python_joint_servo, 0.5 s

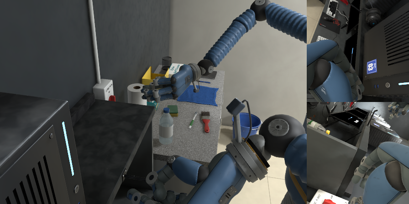R joints 109 47 43 106 103 -31 91, 814 -158 374, 97 19 -15, -18 98 5, 40, tips 26 42 198, 42 108 200, 11 108 199, -18 65 106. L joints 142 90 49 135 45 79 -3, 638 550 502, 92 -20 -34, 0 -86 50, 0, tips 37 -70 129, 32 -77 198, 10 -70 120, -18 -64 106. Torso joints 465. Camera 499 954 970, 22 -84 -49, -97 -25 0
right.servo_j([1.906, 0.824, 0.746, 1.856, 1.790, -0.533, 1.584])
right.gripper.move(0.040)
right.move_thumb(0.026, 0.042, 0.198)
right.move_index(0.042, 0.108, 0.200)
right.move_middle(0.011, 0.108, 0.199)
right.move_ring(-0.018, 0.065, 0.106)
left.servo_j([2.473, 1.576, 0.851, 2.359, 0.786, 1.383, -0.055])
left.gripper.move(0.000)
left.move_thumb(0.037, -0.070, 0.129)
left.move_index(0.032, -0.077, 0.198)
left.move_middle(0.010, -0.070, 0.120)
left.move_ring(-0.018, -0.064, 0.106)
torso.move(0.465)

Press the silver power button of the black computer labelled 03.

finish()
